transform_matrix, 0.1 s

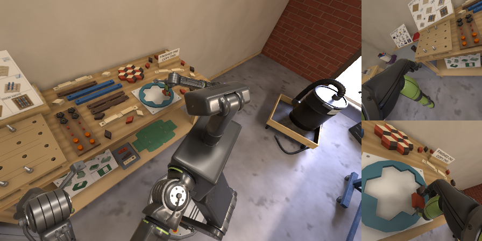R 452 -400 79, 0 -1 -100, 66 -75 1, 17, tips 15 25 124, 15 69 125, 6 45 63, -10 43 56, -22 41 51. L 332 428 284, 1 1 -100, -97 -26 -1, 96, tips 15 12 123, 21 -106 124, 4 -106 125, -13 -107 122, -28 -104 102. Base. Camera 11 356 889, 22 -58 -79, -85 -51 14
right matrix: 0.753 0.658 0.002 0.452 0.658 -0.752 -0.015 -0.400 -0.008 0.013 -1.000 0.079; gripper: 0.017; thumb: 0.015 0.025 0.124; index: 0.015 0.069 0.125; middle: 0.006 0.045 0.063; ring: -0.010 0.043 0.056; little: -0.022 0.041 0.051
left matrix: 0.255 -0.967 0.007 0.332 -0.967 -0.255 0.005 0.428 -0.004 -0.008 -1.000 0.284; gripper: 0.096; thumb: 0.015 0.012 0.123; index: 0.021 -0.106 0.124; middle: 0.004 -0.106 0.125; ring: -0.013 -0.107 0.122; little: -0.028 -0.104 0.102
base: 0.000 0.000 0.000

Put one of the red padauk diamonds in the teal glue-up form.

right matrix: 0.729 0.684 0.001 0.455 0.684 -0.729 -0.003 -0.381 -0.001 0.003 -1.000 0.079; gripper: 0.002; thumb: 0.016 0.036 0.122; index: 0.017 0.057 0.122; middle: 0.006 0.044 0.063; little: -0.021 0.041 0.051
left matrix: 0.255 -0.967 0.007 0.332 -0.967 -0.255 0.006 0.428 -0.004 -0.009 -1.000 0.284
